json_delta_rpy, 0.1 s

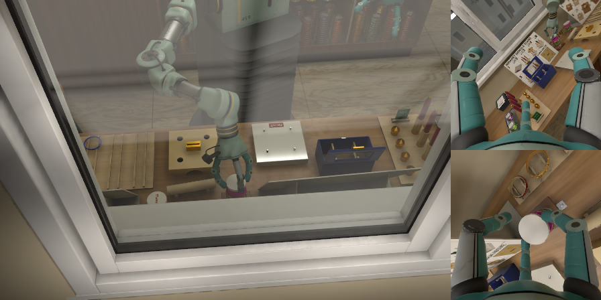R 694 -358 141, 50 -6 -87, -86 10 -50, 58, tips 0 -35 147, 33 18 147, -33 18 147. L 434 274 350, 60 -79 -7, -79 -59 -15, 142, tips 0 82 147, 71 -41 147, -71 -41 147. Base. Camera 1416 -694 1294, -57 24 -78, 41 91 -2

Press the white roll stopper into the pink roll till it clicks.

{"right": {"position": {"x": 0.2, "y": 0.0, "z": -1.2}, "grip": 0.31, "middle": {"middle_x": 1.1, "middle_y": -0.1, "middle_z": -0.5}}}
